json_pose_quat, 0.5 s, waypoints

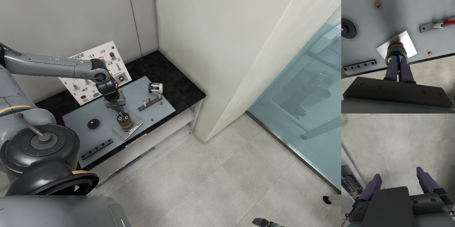R 455 -299 837, 0 0 -100, 0 -100 0, 94. L 210 563 949, 0 0 -100, 91 -41 0, 12. Base. Head 55 59. Camera 199 55 1624, 29 42 -86, 82 -58 0
{"right": {"position": [0.455, -0.299, 0.837], "rotation": [0.001, -1.000, 0.000, 0.000], "gripper": 0.094}, "left": {"position": [0.210, 0.563, 0.949], "rotation": [0.001, 0.840, 0.543, 0.000], "gripper": 0.012}, "base": [0.000, 0.000, 0.000], "head": [0.954, 1.037]}

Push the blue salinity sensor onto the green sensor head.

{"right": {"position": [0.455, -0.300, 0.837]}, "left": {"position": [0.211, 0.564, 0.941], "rotation": [0.002, 0.840, 0.542, -0.001], "gripper": 0.000}}
